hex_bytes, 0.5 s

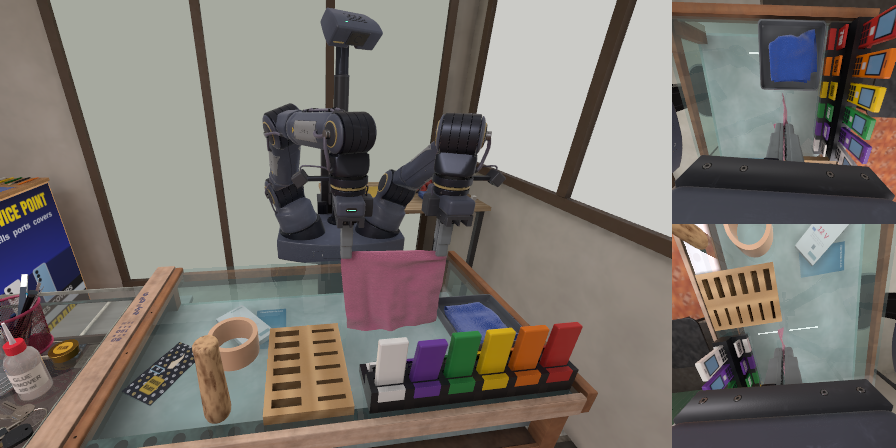R 25 290 537, 0 100 0, -8 0 100, 2. L 215 290 551, 0 100 0, 7 0 -100, 2. Base. Camera 1405, 1 40 92, 100 -2 0

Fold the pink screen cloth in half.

802A8391C800800800F5F80257A920800800800F62800800800
